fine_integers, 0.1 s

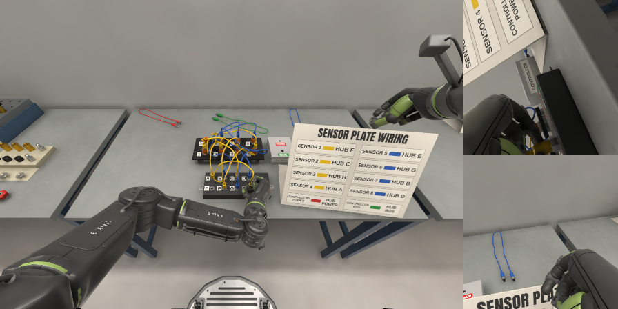R 466 -357 342, 30 36 -88, 77 -64 0, 11, tips 18 29 107, 17 66 108, 7 44 74, -10 40 66, -21 39 59. L 461 -66 53, 79 45 -41, -50 87 -1, 1, tips 16 -35 105, 18 -57 108, 7 -45 63, -10 -43 56, -22 -42 51. Base. Head 0 48. Camera 99 -2 619, 67 0 -74, 0 -100 0
46635,-35723,34152,-25888,-12164,-6460,1098,1759,2876,10657,1742,6567,10770,655,4381,7415,-958,4035,6562,-2106,3896,5934,46133,-6608,5268,-5199,19370,3275,91,1579,-3536,10547,1826,-5749,10835,662,-4504,6272,-987,-4338,5561,-2177,-4188,5073,0,0,0,5,8387

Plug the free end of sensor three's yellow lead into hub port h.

46742,-35752,34119,-25899,-12164,-6432,1128,1758,2869,10658,1790,6607,10741,653,4388,7433,-962,4037,6510,-2083,3889,5938,46154,-6404,5030,-5119,19431,3411,242,1579,-3336,10547,1826,-5949,10835,662,-4490,6324,-996,-4348,5525,-2155,-4185,5076,24,11,0,-10,8372
